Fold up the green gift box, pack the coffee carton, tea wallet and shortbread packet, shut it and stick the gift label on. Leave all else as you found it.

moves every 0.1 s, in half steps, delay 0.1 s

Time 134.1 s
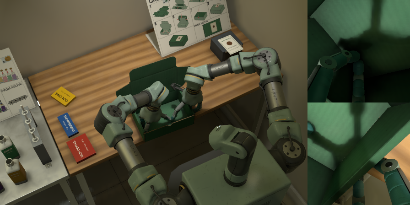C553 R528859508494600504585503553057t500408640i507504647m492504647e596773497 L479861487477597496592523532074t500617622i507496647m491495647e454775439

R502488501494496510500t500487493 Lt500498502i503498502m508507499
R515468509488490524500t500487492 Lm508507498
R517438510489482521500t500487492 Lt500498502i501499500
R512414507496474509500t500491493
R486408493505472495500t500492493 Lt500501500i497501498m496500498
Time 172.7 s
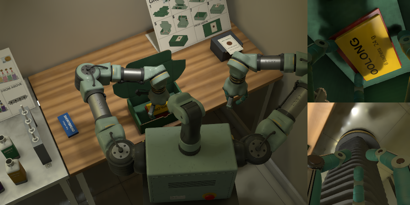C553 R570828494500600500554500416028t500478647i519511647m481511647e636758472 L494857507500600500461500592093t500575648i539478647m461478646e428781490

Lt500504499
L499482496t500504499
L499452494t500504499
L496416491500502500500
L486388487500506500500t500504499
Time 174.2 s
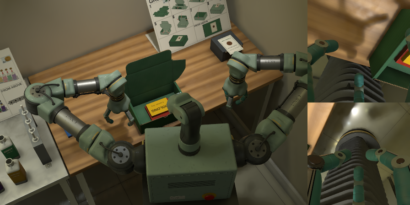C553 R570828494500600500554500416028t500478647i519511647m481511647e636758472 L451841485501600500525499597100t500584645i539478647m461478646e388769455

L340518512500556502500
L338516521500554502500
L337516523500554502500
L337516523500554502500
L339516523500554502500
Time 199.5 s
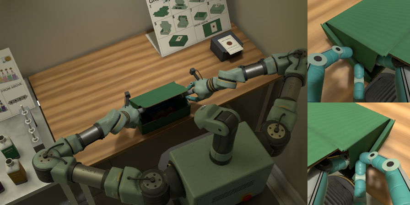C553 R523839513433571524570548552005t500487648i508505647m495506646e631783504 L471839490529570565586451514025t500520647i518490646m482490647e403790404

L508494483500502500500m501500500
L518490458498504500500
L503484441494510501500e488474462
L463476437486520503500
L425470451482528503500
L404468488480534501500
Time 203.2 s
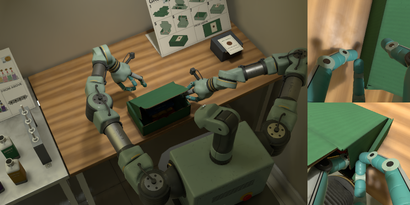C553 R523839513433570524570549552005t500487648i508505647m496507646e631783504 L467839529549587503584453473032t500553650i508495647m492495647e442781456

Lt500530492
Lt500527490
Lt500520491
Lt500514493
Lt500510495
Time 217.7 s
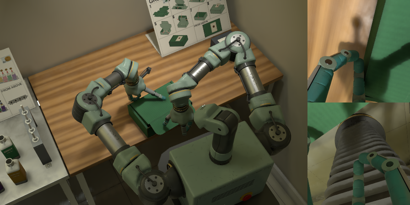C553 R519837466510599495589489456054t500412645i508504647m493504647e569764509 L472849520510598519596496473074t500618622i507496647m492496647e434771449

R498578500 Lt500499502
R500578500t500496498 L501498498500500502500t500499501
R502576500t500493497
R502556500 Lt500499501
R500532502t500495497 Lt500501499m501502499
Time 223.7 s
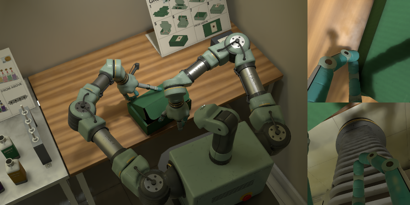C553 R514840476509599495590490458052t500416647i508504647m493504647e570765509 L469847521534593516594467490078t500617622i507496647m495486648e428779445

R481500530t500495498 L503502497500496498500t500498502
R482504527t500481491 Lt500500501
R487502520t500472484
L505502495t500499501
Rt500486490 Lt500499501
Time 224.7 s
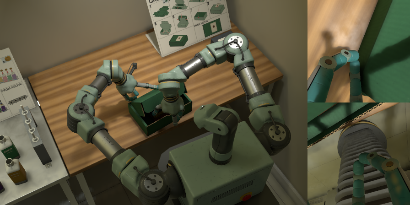C553 R510841481509599495590490458057t500409641i508504647m493504647e568765509 L469847521537591516593463493078t500618621i507496647m493487648e428779445

R510504481500508500500t500513508 L508504508501512504500t500499501
R515500471500510500500t500514507 L509502512501514504500t500499501
R520490466t500501501 Lt500499501
R521478468t500484493 Lt500499501m499501500
R521470468500502500500t500473486
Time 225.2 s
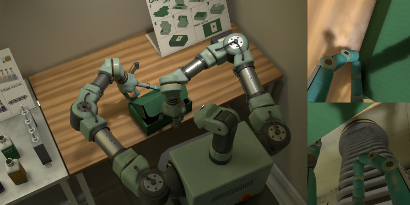C553 R512841478509599495588490454045t500426651i508504647m493504647e569766509 L470847522537592514593465487077t500617623i507496647m490488649e430780447

R516472475t500477486 Lt500499502
Rt500486490 Lm499501500
R504490493t500493493 Lt500497503m498502500
Rt500501499 Lt500499501m498503500
Rt500509505 Lt500501499
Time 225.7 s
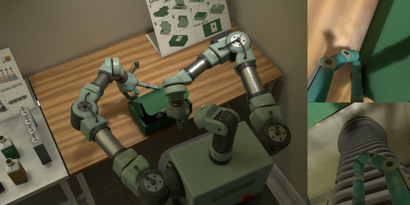C553 R515837473509599495588490454063t500400636i508504647m493504647e570763509 L470847523537592514593465486077t500617622i507496647m490489648e430780447

R502498500t500513509 L501498498500500500500
Rt500513509 Lm498502500
Rt500513508
Rt500503502 Lt500498502m499501500
Rt500498498 Lm498502500
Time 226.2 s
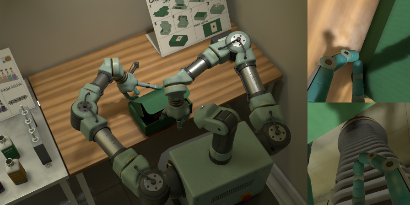C553 R515837473509599495588490453051t500418648i508504647m493504647e570763509 L470847523538592514592464486078t500618621i507496647m489492648e430780447

Rt500495497 Lt500499501m498503500
R504490491 L503498497500500502500
R508480483t500498499 L503498497501500504500m499502499
R520474466500498500500 Lm499502499
R533478450 L503498497t500499501m498503500
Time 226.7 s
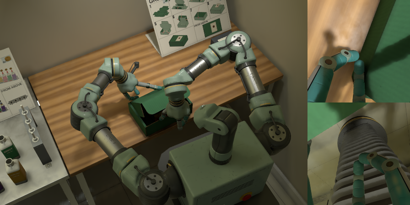C553 R516835472509599495588490453054t500413645i508504647m493504647e570762508 L470847523537592514593465486076t500617622i507496647m488494648e430779447

R539476453 L503498497500502502500m498503500
R540468471 L504500499501502504500t500499502
R528460497 L504500499501504506500m499502499
R510454516 L504498499502504508500t500498502m499502499
R499462521 L506498499501504506500t500499500m498502499
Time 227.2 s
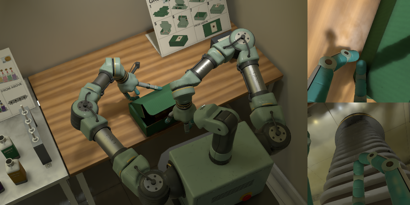C553 R522829466509600495588490454054t500413645i508504647m493504647e574757508 L470847523535593514593467485077t500617623i507496647m486497647e431779448

Lt500501499m498503500
R499490504 Lt500502498m498503500
Lm499502499
Lm499502499
Lm498502499
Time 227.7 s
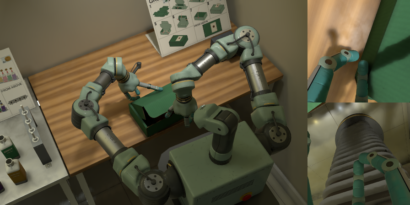C553 R522825468509599495588490454054t500412645i508504647m493504647e575756508 L471847523534593514593469483078t500618622i507496647m485500646e431779448

R500498500 Lt500499501m498503500
R490498502502502500500 Lm498503499
R481498507 L503496497500502500500
R474498511500504500500 Lm499502499
R470498512t500499500 Lt500501499m499502499
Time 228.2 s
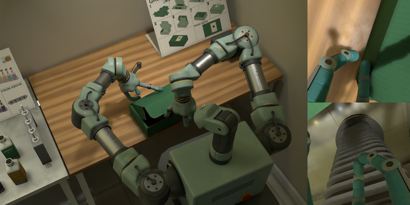C553 R520825469509599496588490453054t500413645i508504647m493504647e573755507 L471847523534593514593469483079t500617623i507496647m483503645e431779448

R470498512500504500500t500494497 L505498495500502502500m498503499
R471500514t500488493 Lt500500501
R477508514t500484490 L507500494500504502500m498502499
R484518517t500482489 Lt500497503m498502499
R488522518t500488492 Lt500496504m498502499
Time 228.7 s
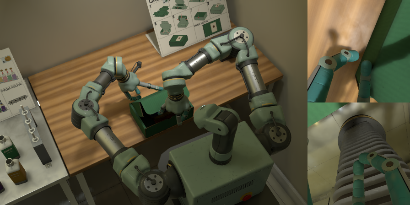C553 R514826472510599495587489452059t500405641i508504647m493504647e569757507 L471846523535593513593468482080t500619621i507496647m484506643e431778448

R489524521t500495497 L507506496t500497504
R487522522t500502501 L507506494501504504500
R487520522t500502501 L509506494
R487518522 L509504494501504504500
R489516521 L507504494501504504500t500500501
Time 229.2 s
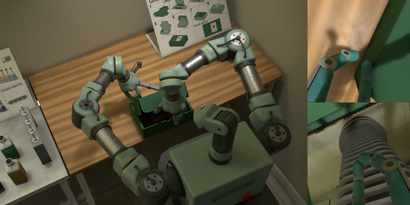C553 R511831476510599495587489452059t500404640i508504647m493504647e568760507 L471846523535593513593467481079t500618622i507496647m484507642e431778448

R494510516t500498499
Rt500498499
hold
Rt500499499 Lt500501500
Rt500499499 Lt500501499
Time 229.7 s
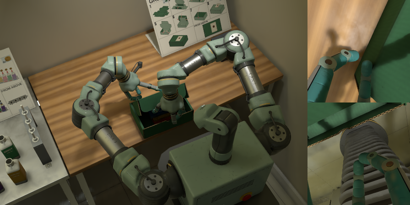C553 R510833478510599495587489452059t500405641i508504647m493504647e568761508 L472846522535593512593468480079t500617622i507496647m484507642e432778448

Rt500499500 L505504495
R503504497 L507504496500504502500
R505512488t500499499 L511504495500510500500
R508520483t500499499 L514504497500514500500
R509524479t500499499 L512502497502516501500t500498502
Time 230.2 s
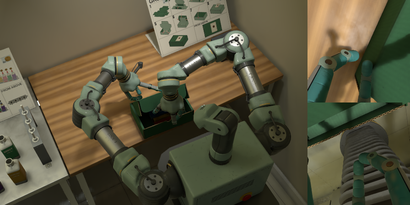C553 R510835478509599495587489452058t500407642i508504647m493504647e567762508 L472847522536593511592467478080t500618621i507496647m484507641e433779449

R510526481 L512500497503514503500
R510528481t500501500 L509500496504514507500
R510524481 L509500496504512509500
R511516479 L507502496502510510500
R512504474t500499500 Lt500500501
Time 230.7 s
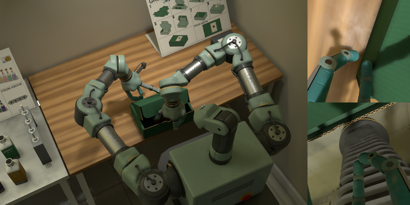C553 R512840474509599495587490452057t500409642i508504647m493504647e566766509 L474847522533594509590471468079t500616623i507496647m484507642e434778450

R515492469 L503502497501504504500
R514484467 L503500497
R514478467
R513474472
R512474474
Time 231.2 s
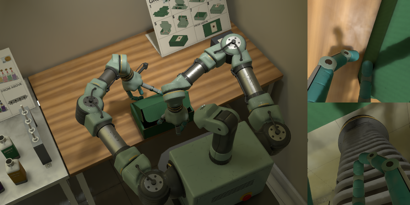C553 R514839467509599495587490452057t500408643i508504647m493504647e566765508 L474847522532594508590473467079t500616623i507496647m483507642e435778451

R511476472500506500500
R512478466500512500500
R510474460500518500500 Lt500501499
R512468460500520500500
R506460476500518500500
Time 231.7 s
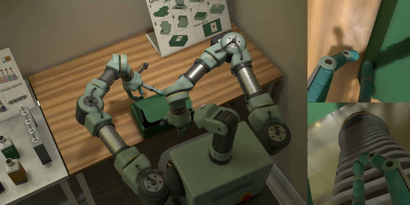C553 R516834461509599495583490446057t500408643i508504647m493504647e564762507 L474847522532594508590473466080t500617623i507496647m483508642e435778451

R499454502 Lm499501500
R494460516 Lm498502499
R495474514 L501498498
Lm498502499
R500494502
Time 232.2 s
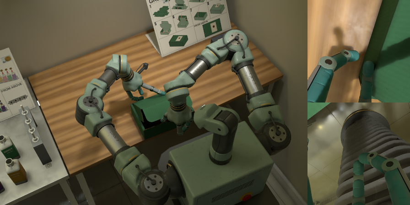C553 R516827461509599494580490441056t500409644i508504647m493504647e566758506 L474847522532594509590473467082t500618622i507496647m482509641e435778451

hold
Lm499501500
R503498495 L503500497500502502500
R507502480 L505500503500508502500
R509502465500502500500 L508500508499514502500t500499501
R510486466 L511498512496520501500
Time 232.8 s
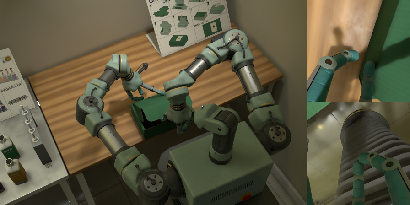C553 R516826460509599494580490440057t500409643i508504647m493504647e565758506 L474847522532594508590473466083t500618621i507496647m481510640e435778451

R503466481 L512498513494522501500t500498502
R497458505 L511498512494520501500
R497468511 L508498508t500499501
R498484509 Lt500499501
L502498500t500499501
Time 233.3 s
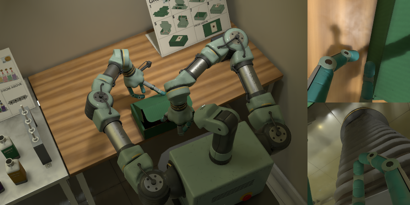C553 R516821458509599494579489440057t500408643i508504647m493504647e565755505 L476847525532595500585471455081t500616623i507496647m481511640e443779457

Lt500499502
L501498498500500500500
R499494504 L504498499500504500500t500498502
R497488511 L504498499500506500500t500501499
R497488511 L504498499500506500500t500502498
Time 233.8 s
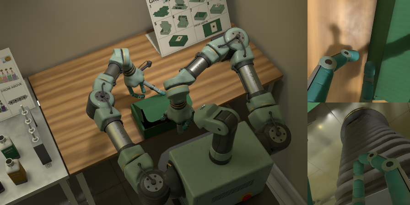C553 R516821459509599494579489440057t500408643i508504647m493504647e565754505 L476847526533595499584471454081t500615624i507496647m481511640e444779457

hold
R500496500 Lt500500499
Lt500499501
Lt500500499
Lt500502498
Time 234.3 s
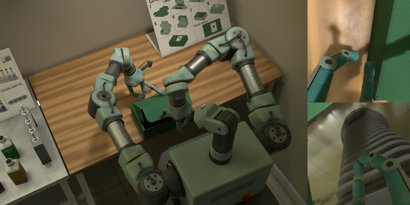C553 R515819460509599494579489440057t500408643i508504647m493504647e566754505 L477847526533594498583470452081t500616624i507496647m481511640e445779458

L501498498t500503496m513490503
Lt500503497
Lm511489503
Lm503494503
hold
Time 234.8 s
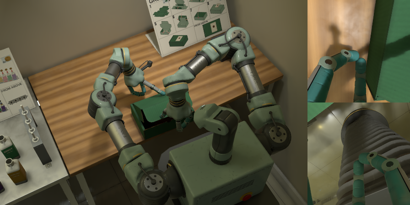C553 R515819460509599494579489440057t500408643i508504647m493504647e566754505 L476847526533594498583470452073t500618622i507496647m493498645e445779458

hold
hold
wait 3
R498508507 L496498485502488500500
R494518518 L493498471504474499500
R492526525 L488498462508462498500
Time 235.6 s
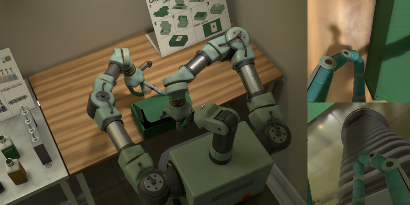C553 R515820461509599494579489440057t500408643i508504647m493504647e566754505 L476847525533594500584471455074t500618621i507496647m492496647e444779457

R490528525 L490498459508462498500
R493528520500500502500 L494496470506472499500
R496530516 L500496484
R496530516 L502496493
R496530517 L503498497500500502500
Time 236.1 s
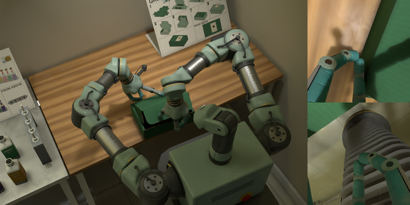C553 R513827466508599494580490440057t500408643i508504647m493504647e567759507 L474847519533594510592471472074t500618621i507496647m492496647e431778448

R493528520 Lm501500500
R493524520 L501498498500500502500
R496516516 Lm501500500
hold
R500502502 Lm500501500
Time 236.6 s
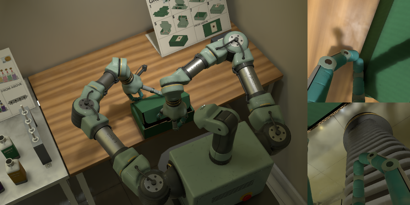C553 R512832469508599494580490440056t500409643i508504647m493504647e567762508 L474847519532594510592472472074t500618621i508496647m494495647e432777448

L503498497m500502499
hold
Lm499503499
Lm498503500
R500502500 L501498496500500502500m497504500
R500504500 L501498496501498504500m497504501
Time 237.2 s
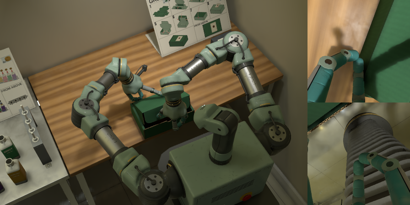C553 R512832470508600494580490440056t500409643i508504647m493504647e567762508 L474847519532594510592472472074t500618621i508496647m494496646e431777448

R500504500 L500498494501498506500m496504501
R500508500 L500498494501500506500
R500512498 L501500496504502507500m495503501
R501516498 L503500497504504507500
R503518495 L505500497502504508500m495501501
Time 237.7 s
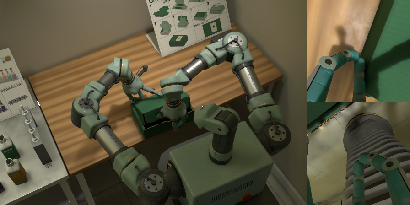C553 R512834470508600494580490440056t500410644i508504647m493504647e566764508 L474847519528595512593476471074t500618621i508496647m493497647e431776448

R502518493 L505502497502504508500m496499501
R502518493 L503502497502504508500m497498501
R502516493 L503502497504504507500
R504512493 L503502497503504505500m499498501
R504510493 L503500497501504506500m500499500
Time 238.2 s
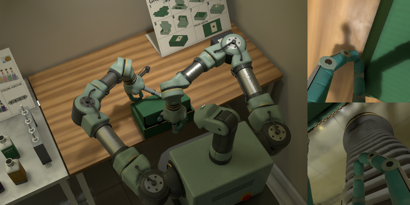C553 R512838469508599494580490440056t500410644i508504647m493504647e565767508 L474848519524596513593481468075t500618621i507496647m492495647e432775448

R502508493 L501500498501504506500m501500500
R503506495 L501500498501502506500m502502499
R501502498500500500500 Lm503502499
Lm501501499
hold
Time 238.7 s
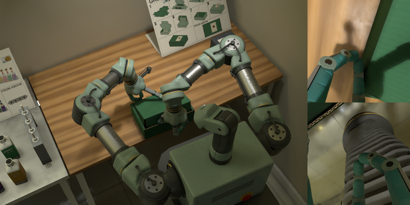C553 R512840468508599494580490440056t500410644i508504647m493504647e565768508 L474848519522597513593484467074t500618621i507496647m493495647e433774449

hold
R501498498 L501500498503502503500
R501498498500500500500 L501500496503502505500m500501500
R501498496
L499500494502502508500m501502500
L499502494504502507500
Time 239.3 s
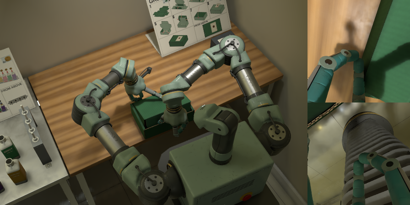C553 R512840467509599494580489441055t500410644i508504647m493504647e565768508 L474848519520597514593485466074t500619621i507496647m493496647e433774449

R501496496 L499502494504502507500
R502498491 L500502494504502509500
R505500488 L500502494505504511500m501501499
R507502486500498500500 L501502496505504513500m500500499
R508502483 L501504496505504513500
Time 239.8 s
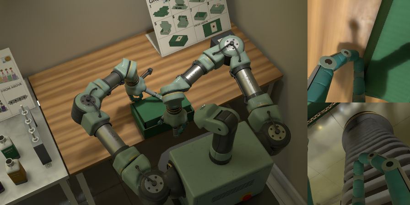C553 R513840466509599494580489441057t500409643i508504647m493504647e564768508 L474848518516597516593490465074t500619620i508496647m494497647e433773448

R506504484 L501502498505502513500
R507506486 L501502496505502511500
R505510488 L501502496505502511500
R507510488 L501502496505502513500
R507510488 L501502498505500513500
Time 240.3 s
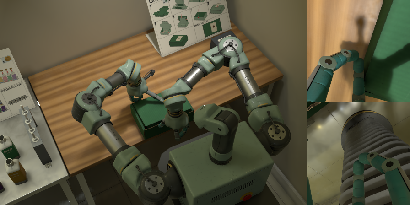C553 R514842463509599494580489441057t500408643i508504647m493504647e563770508 L474849518509598518593498464074t500619620i508496647m494496646e434770449

R507510488 L501504496505500513500
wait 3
L501502498
hold
hold
R519512503500506502500 L501476498
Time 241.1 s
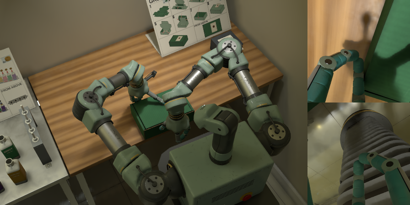C553 R515844462509599494580489441057t500408643i508504647m493504647e563771508 L473849518505598520593503464074t500619620i508496647m494496646e435769449

R536528511500510502500 L498448500
R549540521500510500500 L494412516
R548540527 L489394530m500500501
R530528529500504500500 L490416527
R512514522 L496452516
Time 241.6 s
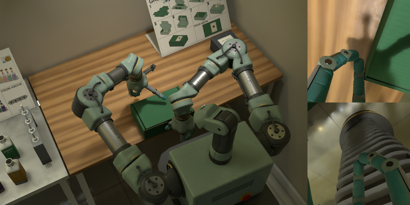C553 R522850466508599493577489437057t500408643i508504647m493504647e572776511 L472835521503598521593504464074t500618621i508496647m493496647e437761449

L499484504
hold
hold
R499498504
R495498512 L500498500
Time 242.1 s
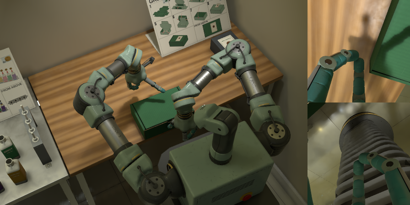C553 R522852468508599493577489437057t500408643i508504647m493504647e573776512 L471832523503598521593504464074t500618621i508496647m493496647e438760449

R491498523
R487500530
R486500533
R486500533
R489498523
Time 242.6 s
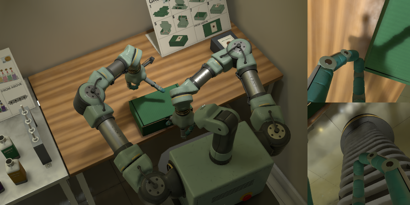C553 R520852474508599493577489437057t500408643i508504647m493504647e574776512 L471832523503598521593504464074t500618621i508496647m493496647e438760449

R496494509
R507466486
R514434467
R516404465 L501496496
R512396474
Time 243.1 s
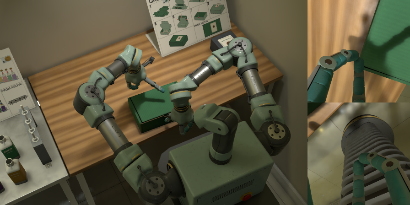C553 R520846473508599493577490437057t500408643i508504647m493504647e575770511 L471832523503598521593504464074t500618621i508496647m493496647e438760449

R507422486
hold
hold
hold
hold
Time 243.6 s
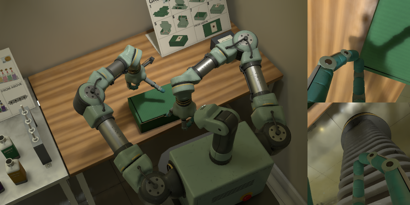C553 R521834471508599493577490437057t500408643i508504647m493504647e576764510 L471832523503598521593504464074t500618621i508496647m493496647e438760449

hold
R533502541513504509500t500519504i515509500m485509499
R565506584523508517500t500522504
R590508617531512525500t500518502
R598510625532512527500t500515500
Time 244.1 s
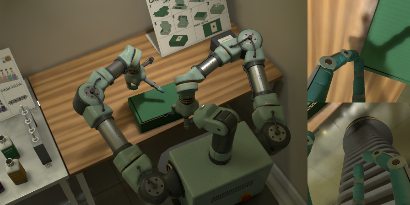C553 R525835477504600499576496435061t500424647i517510646m483509646e584763511 L471832523504598521593504464074t500618621i508496647m493496647e438760449

R599510627534514528500t500519500
R598510625534514528500t500519500
R596510626536514526500t500515500
R596512626536514526500t500512500
R596512626536514526500t500512500e650552434
